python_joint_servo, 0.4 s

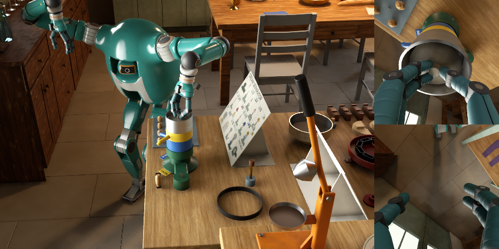R joints 129 81 -55 118 128 -111 -3, 357 -203 1113, 0 1 -100, 17 99 1, 86, tips 0 -53 145, 12 51 147, -12 51 147. L joints 99 106 -65 83 -69 87 72, 498 511 990, 17 -14 -98, 39 92 -6, 9, tips 0 12 146, 12 -14 147, -12 -13 146. Torso joints 388. Base. Camera 1870 1258 1871, -76 -40 -51, -45 89 -2
right.servo_j([2.260, 1.414, -0.965, 2.059, 2.232, -1.936, -0.051])
right.gripper.move(0.086)
right.move_thumb(0.000, -0.053, 0.145)
right.move_index(0.012, 0.051, 0.147)
right.move_middle(-0.012, 0.051, 0.147)
left.servo_j([1.725, 1.843, -1.139, 1.455, -1.196, 1.525, 1.261])
left.gripper.move(0.009)
left.move_thumb(0.000, 0.012, 0.146)
left.move_index(0.012, -0.014, 0.147)
left.move_middle(-0.012, -0.013, 0.146)
torso.move(0.388)
base.move(0.000, 0.000, 0.000)

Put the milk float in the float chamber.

right.gripper.move(0.087)
right.move_thumb(0.000, -0.052, 0.145)
right.move_index(0.012, 0.052, 0.147)
left.servo_j([1.710, 1.847, -1.145, 1.466, -1.192, 1.503, 1.259])
left.gripper.move(0.000)
left.move_thumb(0.000, 0.010, 0.146)
left.move_index(0.012, -0.013, 0.147)
left.move_middle(-0.012, -0.012, 0.146)
